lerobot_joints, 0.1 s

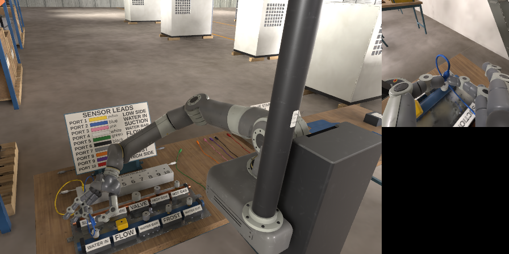R joints 5 97 57 70 -34 68 -40, 442 449 122, -62 58 -53, 69 72 -1, 5, tips 0 -14 156, 30 94 177, 0 14 163, -30 95 176. Torso joints 984. Base. Camera -364 541 898, 76 -47 -45, -51 -86 3
{"j1.pos": 4.5, "j2.pos": 96.9, "j3.pos": 57.0, "j4.pos": 70.1, "j5.pos": -34.0, "j6.pos": 68.2, "j7.pos": -39.8, "grip.pos": 3, "thumb_x.pos": 0.0, "thumb_y.pos": -14.5, "thumb_z.pos": 155.9, "index_x.pos": 30.3, "index_y.pos": 93.9, "index_z.pos": 176.8, "middle_x.pos": 0.0, "middle_y.pos": 13.9, "middle_z.pos": 163.1, "ring_x.pos": -30.3, "ring_y.pos": 94.6, "ring_z.pos": 176.4, "t1.pos": 984.4, "forward.pos": 0.0, "left.pos": 0.0, "turn_left.pos": 0.0}

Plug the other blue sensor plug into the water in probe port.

{"j1.pos": 5.5, "j2.pos": 98.8, "j3.pos": 57.7, "j4.pos": 70.0, "j5.pos": -34.9, "j6.pos": 67.2, "j7.pos": -41.7, "grip.pos": 0, "thumb_x.pos": 0.0, "thumb_y.pos": -8.0, "thumb_z.pos": 151.9, "index_x.pos": 30.3, "index_y.pos": 94.4, "index_z.pos": 176.4, "middle_x.pos": 0.0, "middle_y.pos": -2.6, "middle_z.pos": 151.6, "ring_x.pos": -30.3, "ring_y.pos": 94.0, "ring_z.pos": 176.6, "t1.pos": 982.1, "forward.pos": -0.1, "left.pos": 0.0, "turn_left.pos": 0.0}
